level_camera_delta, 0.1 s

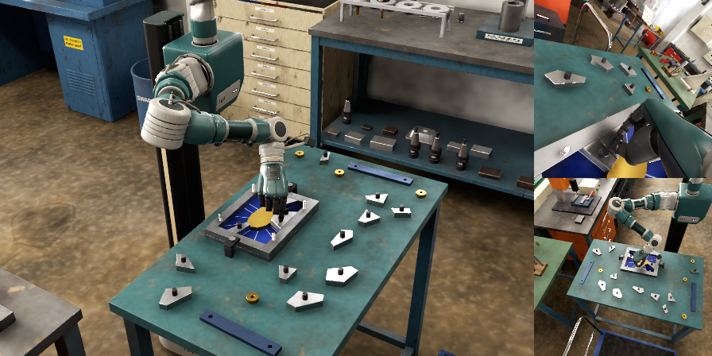R 11 944 1309, 1 100 -4, 3 -4 -100, 2, tips 15 34 124, 16 56 126, 6 45 63, -10 43 56, -22 42 51. Base. Camera 993, -1 53 85, 100 3 0

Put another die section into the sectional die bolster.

R501503500500500500498t501512496i502487495m500500500r500499501l500500500 B500500500
